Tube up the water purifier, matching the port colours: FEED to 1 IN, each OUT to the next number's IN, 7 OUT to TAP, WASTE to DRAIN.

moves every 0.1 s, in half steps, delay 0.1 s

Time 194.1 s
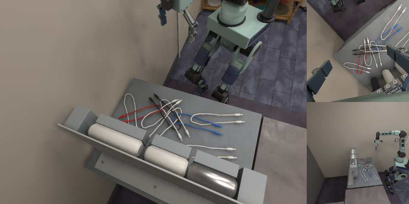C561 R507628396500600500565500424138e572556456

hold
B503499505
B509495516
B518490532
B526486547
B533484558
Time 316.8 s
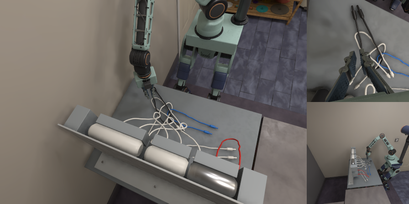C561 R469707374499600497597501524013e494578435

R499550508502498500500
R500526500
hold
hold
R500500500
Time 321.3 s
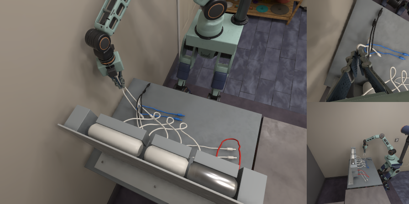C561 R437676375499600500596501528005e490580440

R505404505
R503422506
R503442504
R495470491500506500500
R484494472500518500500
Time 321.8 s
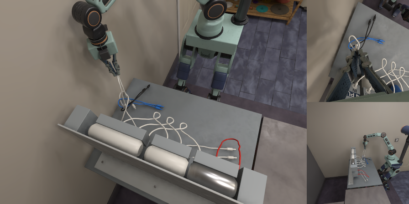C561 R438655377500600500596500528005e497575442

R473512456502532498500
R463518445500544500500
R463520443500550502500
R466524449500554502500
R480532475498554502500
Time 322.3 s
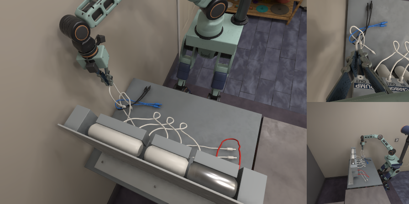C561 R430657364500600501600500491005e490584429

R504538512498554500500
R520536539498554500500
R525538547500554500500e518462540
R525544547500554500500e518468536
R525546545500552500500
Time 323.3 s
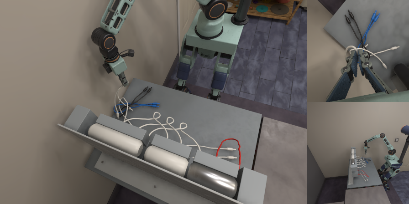C561 R440686383500600500559500419005e496576437

R528600548
R525598541e477520506
R523602541e470526503
R519594533e471530496
R516590528e470534489
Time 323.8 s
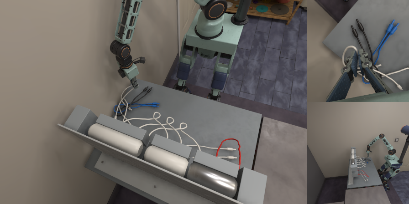C561 R447714396501600500559499420005e491580439

R511574521e474530488
R508554515500500502515e480524489
R505532509
R503512504
hold
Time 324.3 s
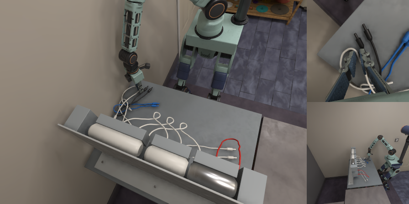C561 R450729400500600499560500420018e485587437

hold
hold
hold
R502472500
R502440500
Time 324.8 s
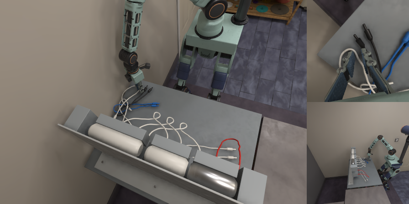C561 R450729400500600499559500420020e485587437

R500424500
R498428502
R500430500
R500434500
R500458500
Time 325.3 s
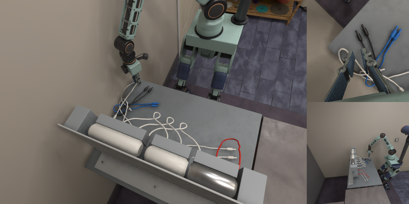C561 R450709400499600500560500420020e494577442

hold
hold
hold
R490488477500500500506
R478474451
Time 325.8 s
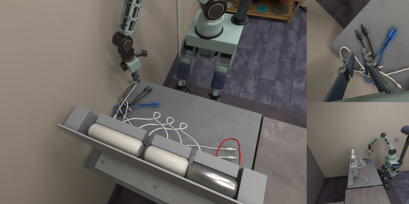C561 R450705400500600500559500420020e496574443

R468464426496494501500
R460458411492486503500e483520482
R454460402489480508500e479524483
R454470400487478508500
R456486398485476510500
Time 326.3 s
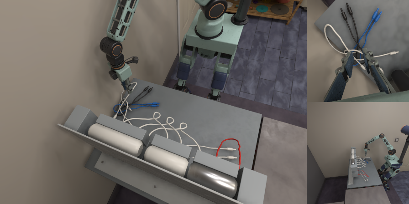C561 R440695377497600494568497427026e493579438

R454502398484476513500
R454520398484476513500
R454536402484476515500
R458550409486478514500
R463560417488480514500
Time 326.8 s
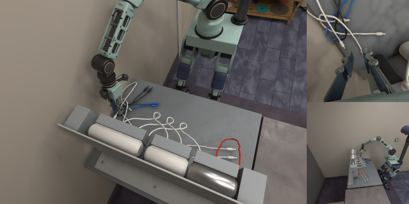C561 R427700350490597479583497445026e484592428

R467572430490482512500
R476578451491488509500
R486566474495494507500
R494548489
R497526496
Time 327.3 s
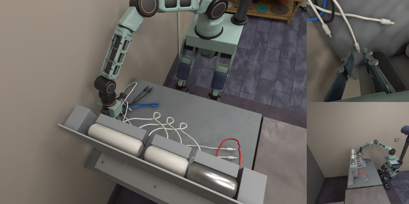C561 R421716336486595472589500455026e478609418

R498510500498500500500
hold
hold
R498526498e490522502
R495550497500498500500e487540496
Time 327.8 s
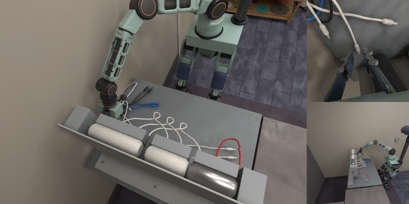C561 R421720335486594471590500455026e477612417

R495554495
R497534494
R499520496
R498512498
R500506500
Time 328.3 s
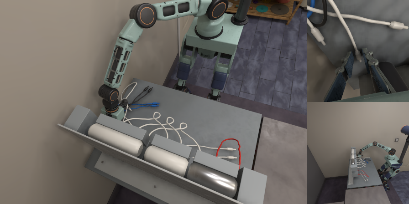C561 R420731334486595471590500456026e475620416

R500502500
hold
R500502500500500500490
R500502500500500500490
R500502500500500500490
R500502500500500500482
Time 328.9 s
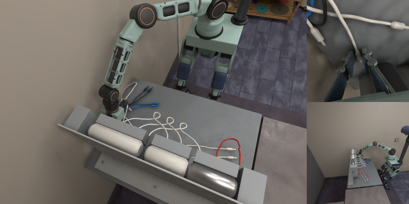C561 R419731334486594471590500456018e475620415

hold
hold
hold
hold
hold
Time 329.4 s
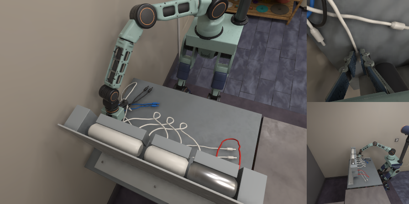C561 R420731334486594471590500456013e475620415

hold
hold
R509480517
R515454534
R522424549498498500500
R528408552498498500500
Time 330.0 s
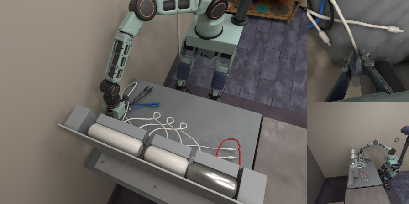C561 R422724339485594470590500456013e476614419

R531396544498498500500
R531386532498498500500
R525384514498498498500e531432546
R520386497498498498500e530448534
R508404474498498500500
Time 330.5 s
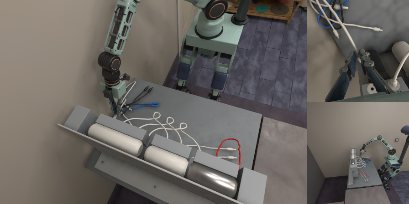C561 R429694348484593467590500457013e484589433

R497428454498498500500
R486466448
R483494454
R488506474
R497502492
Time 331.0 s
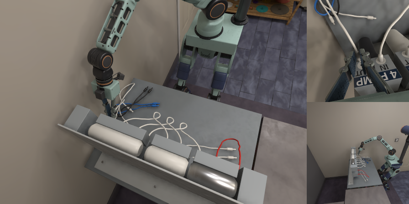C561 R427683337485593466591500459013e486588429

hold
hold
hold
hold
hold
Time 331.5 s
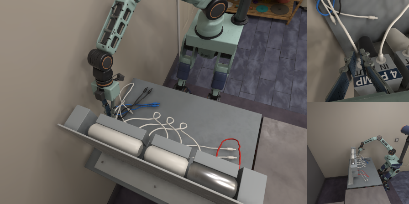C561 R427683337484593466591500458013e486589429

hold
hold
hold
hold
hold
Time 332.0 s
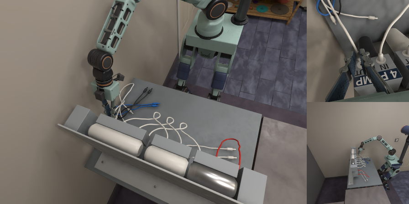C561 R427683337484593466591500458013e486589429

hold
hold
hold
hold
R500500498
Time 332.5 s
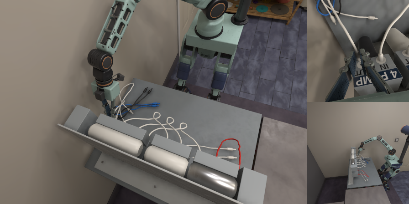C561 R427683337484593466591500458013e486589429

R495502491
R491504481
R491504481
R494500485
R494498487
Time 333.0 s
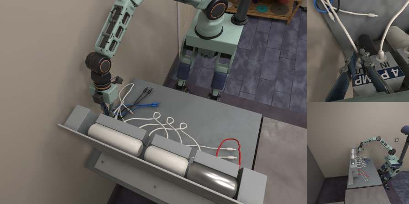C561 R425683333485593466591500458013e485592426

R494500487
R496500490
hold
hold
hold
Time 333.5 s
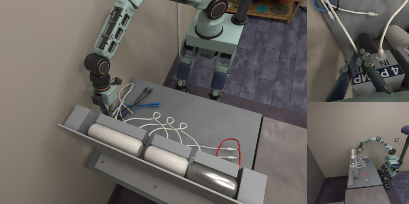C561 R425683332485593467591500458013e485593424

hold
R494500485
R490500477
R488500474
R485500470
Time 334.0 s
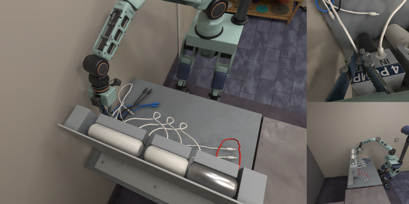C561 R424683331485593467591500458013e484594423

R482502462
R481502458
hold
hold
R488500478
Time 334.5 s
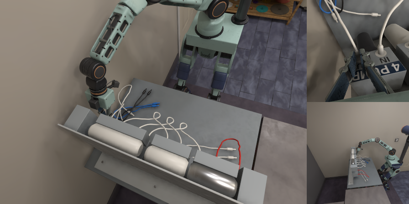C561 R424683329487594470591499459013e484598418

R494500489
R498500498
R501500504
R500500500
R499500496498500500513
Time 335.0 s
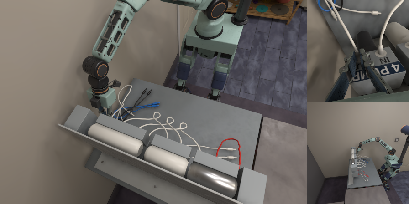C561 R424683329485593466591500459013e484595422

hold
hold
hold
hold
R498500500
hold
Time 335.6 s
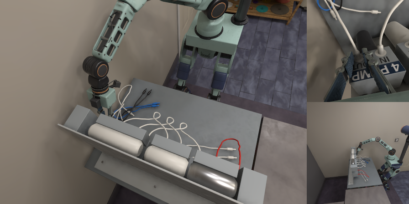C561 R424683329484593466591500459026e484595422

hold
hold
R506478513500500500504
R513458532502500500500
R523466567506498501500
R529490597512498502500e525442559
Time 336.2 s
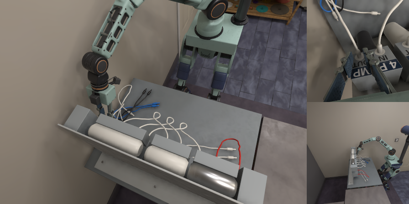C561 R425679332484593466591500458030e486591425

R531514607517498503500e527450555
R531528607521496503500
R531538607523496503500
R529542609525496502500
R529544605527496502500
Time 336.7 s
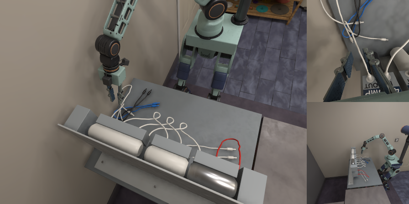C561 R433682360482596480592510462030e494577438

R526548601527496502500
R526554599524496500500
R523562596522496501500
R512568575516496501500e488510498
R504570552512498500500
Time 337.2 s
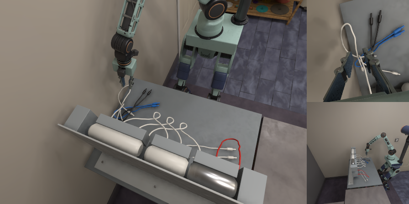C561 R440697389480598501593519469030e499573439

R497564533
R494550513
R494526503
hold
R500500498
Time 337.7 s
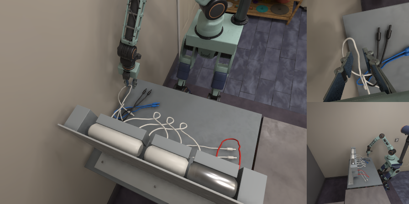C561 R440711396480598506593521471030e493578437

hold
R498506500
R488534500
R477564497
R479566497
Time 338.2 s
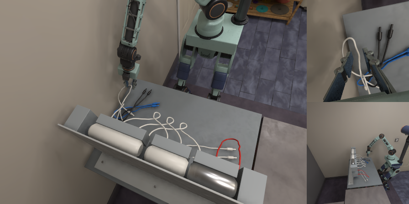C561 R439714396480598506593521471030e491580436

R486548500
R494528503
R498516500
hold
hold
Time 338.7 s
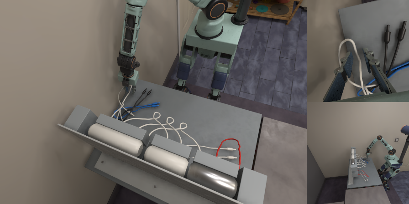C561 R436726396480598506593520471030e485588432

hold
R498500500500500500477
hold
hold
hold
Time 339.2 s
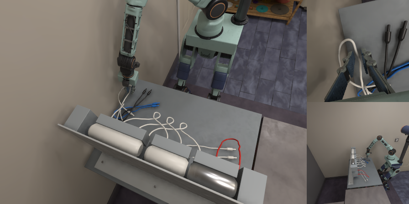C561 R435726396480598506593521471014e485588432

hold
hold
hold
hold
hold
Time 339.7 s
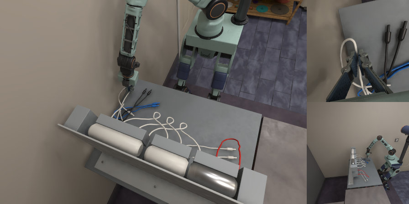C561 R435726396480598506593521471005e485588432

R510474502
R521446503
R529416504e543446532
R537400502e555438538
R545398503498510498500e564436535
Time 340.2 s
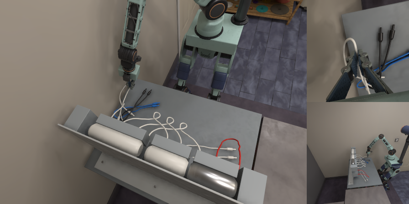C561 R440713397480598506593521471005e492580436

R554402498495522497500e571440527
R566412492493530495500e574448519
R577422486493534495500e577454512
R588438478493538495500
R593454473493540495500
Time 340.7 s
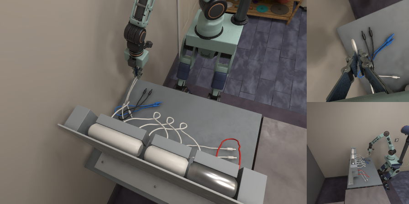C561 R458688395483598505584517448005e512564442

R596468469493542493500
R600480466493542493500
R598488465493542493500
R598490465493542493500
R598492465493542493500
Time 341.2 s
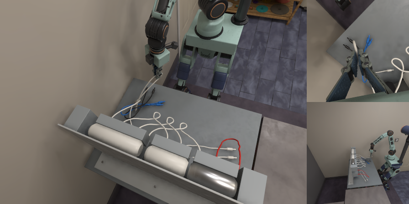C561 R484681386489599503558509419005e529558441

R598492465495542493500
R600492464495544493500
R600492464495542493500
R600492466495540493500
R600492464497540494500
